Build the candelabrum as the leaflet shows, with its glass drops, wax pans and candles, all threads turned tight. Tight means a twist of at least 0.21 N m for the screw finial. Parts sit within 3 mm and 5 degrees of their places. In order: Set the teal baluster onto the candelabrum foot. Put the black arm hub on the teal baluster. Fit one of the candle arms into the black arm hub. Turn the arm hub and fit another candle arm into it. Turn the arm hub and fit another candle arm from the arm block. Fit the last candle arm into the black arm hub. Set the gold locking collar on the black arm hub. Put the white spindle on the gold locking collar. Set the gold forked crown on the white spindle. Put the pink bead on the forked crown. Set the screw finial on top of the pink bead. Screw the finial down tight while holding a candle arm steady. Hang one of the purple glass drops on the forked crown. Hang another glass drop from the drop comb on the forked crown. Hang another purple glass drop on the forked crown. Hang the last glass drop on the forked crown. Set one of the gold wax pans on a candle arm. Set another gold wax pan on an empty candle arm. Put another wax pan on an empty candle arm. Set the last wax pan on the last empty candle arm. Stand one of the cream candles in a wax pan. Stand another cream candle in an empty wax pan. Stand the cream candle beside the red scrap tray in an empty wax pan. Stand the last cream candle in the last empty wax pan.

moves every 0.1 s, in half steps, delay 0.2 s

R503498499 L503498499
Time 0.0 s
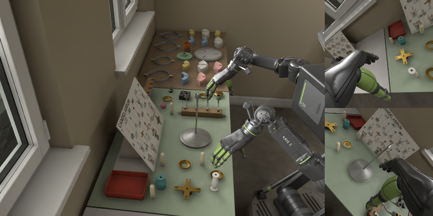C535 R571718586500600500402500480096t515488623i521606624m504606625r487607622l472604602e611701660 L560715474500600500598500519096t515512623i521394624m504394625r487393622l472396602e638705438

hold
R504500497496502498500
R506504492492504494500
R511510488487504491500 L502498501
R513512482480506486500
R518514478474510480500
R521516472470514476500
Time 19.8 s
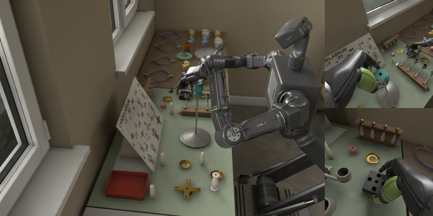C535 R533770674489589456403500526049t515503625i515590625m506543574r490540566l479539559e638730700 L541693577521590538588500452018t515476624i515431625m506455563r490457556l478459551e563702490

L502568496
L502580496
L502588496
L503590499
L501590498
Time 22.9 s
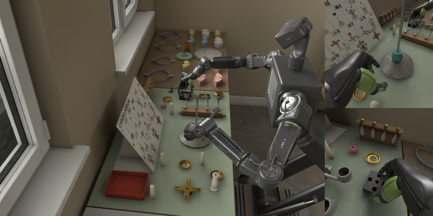C535 R533771674489589457403500526036t515510625i515579625m506544571r490540564l479539557e638730700 L541748544531588536577500436030t515484624i515423625m506457574r490459564l478461558e596723458

R505428494500498500500m500500497l500500498 L525494401503530495500
R511412488500494500500t502530495m500500497r500500497l500500498 L526494399502530496500
R519402476500490500500 L526492399504528497500
R526398466500486500500m500500497r500501497l500501498 L524494400504528497500
R528398463500484500500 L524494400503528495500
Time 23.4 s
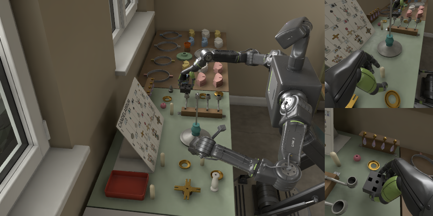C535 R534754672490589456403500523036t515510624i514578625m506544567r490540559l479540554e638725702 L547747516542586529558500418030t515484624i515423625m506457574r490459566l479461559e606714450

R528398463498484499500m500501497l500501498 L523496406503528495500
R527398460498482499500r500501499 L517508430502520496500
R526400457499482502500 L512520459499512497500
R522404448499482502500 L507518481498506499500
R518410437500482500500r499501499l500501500
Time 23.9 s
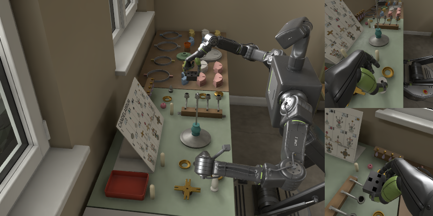C535 R542727661497589455400500508037t515510624i514578625m506545563r490541557l478541551e634717704 L553748492550583522539501408030t515484624i515423625m506457574r490459566l479461559e609711448

R511420425500482500500
R505430415498480499500 L502498501
R500444406498480499500
R494454401500482500500
R487466397500484500500
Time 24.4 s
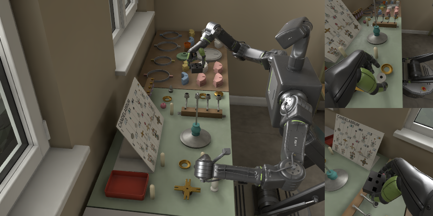C535 R545706641504589455400500490037t515510624i514578625m506545563r490542556l478542551e618713699 L553749491551583521538500407030t515484624i515423625m506457574r490459566l479461559e609712448

R483476395500484500500
R483482395499484502500
R482484394497484501500e438484442
R482484394498484499500
R483486397500484500500
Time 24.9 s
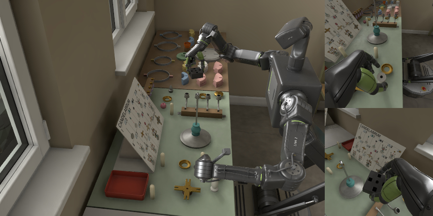C535 R542699616511590457403500476037t515510624i514578625m506545563r490542556l478542551e596709685 L553749491551583521538500407030t515484624i515423625m506457574r490459566l479461559e609712448

R484486407499486502500
R487488424499490502500
R496494451499494502500
R505498478
R504498496
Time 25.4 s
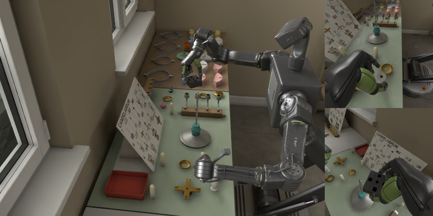C535 R537696587517590459407500462037t515510624i514578625m506545563r490542556l478542551e582704668 L553750491551583521538500407030t515484624i515423625m506457574r490459566l479461559e609712448

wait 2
R504496502
hold
Rt501530495
L503496504
R504496504 L502496505
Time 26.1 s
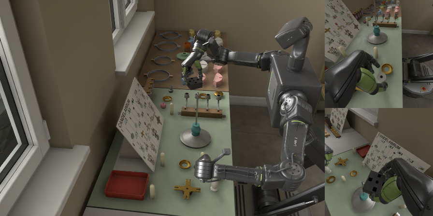C535 R537697586517590459407500462037t515510624i514578625m506545563r490542556l478542551e581704666 L553749491551583521538500407030t515484624i515423625m506457574r490459566l479461559e609712448

hold
hold
hold
R508498488
R514498471
R520500456500502500500
